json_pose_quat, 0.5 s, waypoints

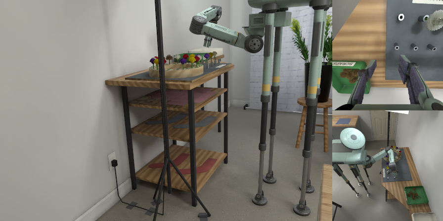R 619 -217 1005, 25 1 -97, -7 100 0, 56. Base. Camera -255 1802 1130, 52 -81 -28, -85 -52 -6
{"arm": {"position": [0.619, -0.217, 1.005], "rotation": [0.127, -0.035, 0.991, 0.003], "gripper": 0.056}, "base": [0.000, 0.000, 0.000]}

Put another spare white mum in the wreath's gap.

{"arm": {"position": [0.524, -0.109, 0.993], "rotation": [0.053, -0.053, 0.997, 0.004]}}
